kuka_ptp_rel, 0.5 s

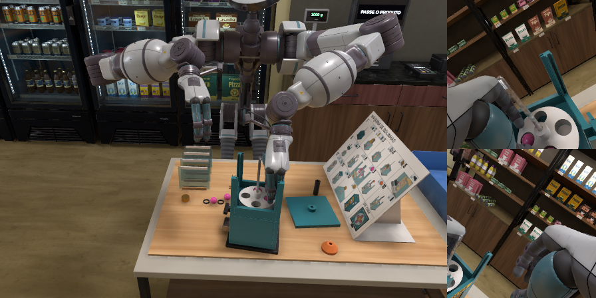R joints 109 54 -70 115 50 -70 54, 785 -168 337, 30 5 -95, 94 16 31, 20, tips 22 38 153, 34 78 154, 9 79 154. L joints 137 28 -123 98 61 -52 87, 842 36 178, 7 -4 -100, -100 -1 -7, 17, tips 22 -32 153, 23 -84 155, 8 -55 92. Torso joints 457. Base. Camera 1608 -92 764, -87 -1 -50, -2 100 1

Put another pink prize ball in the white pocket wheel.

R: PTP_REL {A1 -0.12, A2 0.00, A3 -0.06, A4 -0.02, A5 -0.07, A6 0.08, A7 0.03}
L: PTP_REL {A1 2.16, A2 0.16, A3 0.39, A4 0.04, A5 2.98, A6 -0.53, A7 -1.99}
L: GRIP(16.4)
